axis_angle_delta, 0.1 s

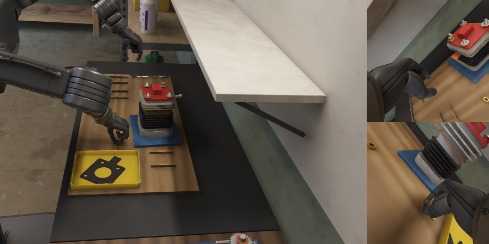R 435 -70 25, 0 0 -100, 98 18 0, 3, tips 13 28 105, 13 50 106, 5 37 62, -8 34 55, -18 33 50. L 506 182 224, 0 0 -100, -99 15 0, 17, tips 12 -19 105, 13 -59 105, 5 -37 63, -8 -34 55, -17 -32 50. Base. Camera 370 -1063 751, 24 81 -54, 97 -22 10

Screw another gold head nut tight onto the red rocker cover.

right position: 0.0 0.0 1.2; rotation: 0.37 0.93 -0.06 0.1; gripper: 0.0; thumb: 0.1 1.2 -0.4; index: 0.2 -1.2 -0.4; middle: 0.0 0.0 -0.3; ring: 0.0 0.0 -0.3; little: 0.1 0.0 -0.2
left position: -0.2 0.3 0.0; rotation: -0.09 0.12 0.99 0.6; gripper: 1.6; thumb: 0.0 0.0 0.0; index: 0.0 0.1 0.0; middle: 0.0 0.0 -0.1; ring: 0.0 0.0 -0.1; little: 0.0 0.0 0.0
base: 0.0 0.0 0.0
